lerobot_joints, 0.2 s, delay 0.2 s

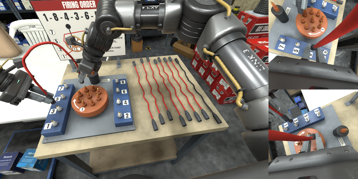R joints 107 1 -99 83 -50 14 103, 551 138 162, 10 54 -84, 98 -20 -1, 17. L joints 110 61 -103 115 -57 27 67, 477 262 140, 5 -58 -82, -100 -6 -2, 18. Torso joints 667. Base. Head -10 48. Camera 127 -12 512, 66 -12 -74, -18 -98 0
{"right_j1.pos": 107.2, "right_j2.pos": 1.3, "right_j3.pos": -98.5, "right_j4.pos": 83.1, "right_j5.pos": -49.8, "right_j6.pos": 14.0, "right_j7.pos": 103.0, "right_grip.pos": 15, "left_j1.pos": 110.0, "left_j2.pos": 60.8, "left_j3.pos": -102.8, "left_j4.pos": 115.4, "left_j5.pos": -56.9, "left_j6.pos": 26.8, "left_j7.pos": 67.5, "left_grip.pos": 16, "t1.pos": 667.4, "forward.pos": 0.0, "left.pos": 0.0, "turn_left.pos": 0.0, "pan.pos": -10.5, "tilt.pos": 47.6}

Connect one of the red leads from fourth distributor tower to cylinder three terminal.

{"right_j1.pos": 105.5, "right_j2.pos": 1.4, "right_j3.pos": -99.0, "right_j4.pos": 83.5, "right_j5.pos": -49.1, "right_j6.pos": 12.3, "right_j7.pos": 102.4, "right_grip.pos": 0, "left_j1.pos": 107.9, "left_j2.pos": 60.9, "left_j3.pos": -103.3, "left_j4.pos": 115.6, "left_j5.pos": -55.8, "left_j6.pos": 24.9, "left_j7.pos": 66.6, "left_grip.pos": 0, "t1.pos": 667.5, "forward.pos": 0.0, "left.pos": 0.0, "turn_left.pos": 0.0, "pan.pos": -10.5, "tilt.pos": 47.5}
